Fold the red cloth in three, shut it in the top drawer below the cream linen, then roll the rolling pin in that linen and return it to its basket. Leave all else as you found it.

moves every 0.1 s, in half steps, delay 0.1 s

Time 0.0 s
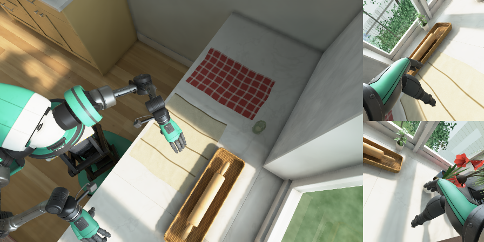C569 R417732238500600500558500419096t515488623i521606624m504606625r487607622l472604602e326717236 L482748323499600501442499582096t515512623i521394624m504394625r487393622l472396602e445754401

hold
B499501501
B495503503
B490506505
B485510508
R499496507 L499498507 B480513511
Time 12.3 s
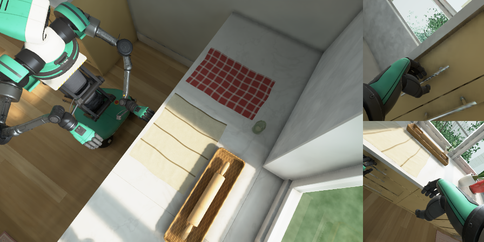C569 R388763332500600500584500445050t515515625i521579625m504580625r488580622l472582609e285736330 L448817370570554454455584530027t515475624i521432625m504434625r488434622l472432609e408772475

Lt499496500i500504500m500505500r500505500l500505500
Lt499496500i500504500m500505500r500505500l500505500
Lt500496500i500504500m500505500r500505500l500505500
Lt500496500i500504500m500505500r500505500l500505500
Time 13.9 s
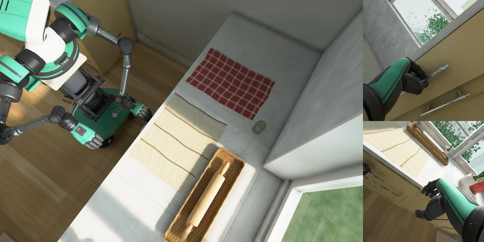C569 R388763332500600500584500445050t515515625i521579625m504580625r488580622l472582609e285736330 L441818375570554454455584530003t515462623i519444625m505443625r487443622l472447609e408773480

L399498564e497514540
L398500565e495518536
L401500562e492518530
L405500558e489520525
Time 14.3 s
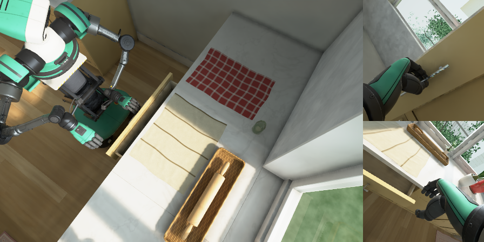C569 R388763332500600500584500445050t515515625i521579625m504580625r488580622l472582609e285736330 L420818389571554454455584530003t515462623i521444625m504444625r487443622l472447609e408775488

L417498550e487518518
L430498540e488518514
L448498529e491514508
L462500520e492510503
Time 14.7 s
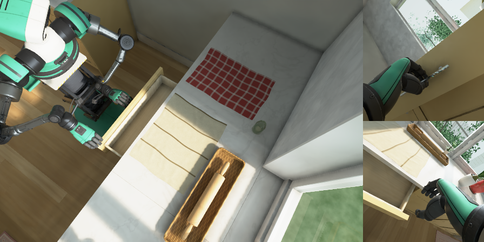C569 R388763332500600500584500445050t515515625i521579625m504580625r488580622l472582609e285736330 L405818399571554455455584530003t515463623i521444625m504444625r487444622l472447609e406778492

L478498510
hold
hold
hold
L495498496t503473488i499516493m501510495r501505498
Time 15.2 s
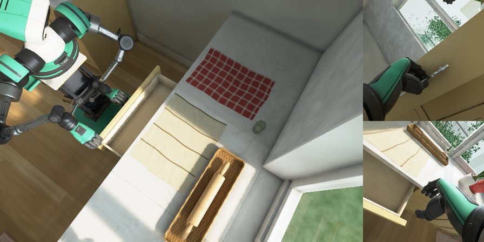C569 R388763332500600500584500445050t515515625i521579625m504580625r488580622l472582609e285736330 L402818401571554455455584530004t515463623i521444625m504444625r487444622l472447609e406779493

Lt501490497i500506498m500503499r500502499
L494498498t500501500i500499500m500499500r500499500l500499500
Ll500498500
Lt500501500i500498500m500498500r500498500l500497500
Lt501502500i500498500m500498500r500498500l500497500
Lt501505500i500495500m500494500r500493500l500493500
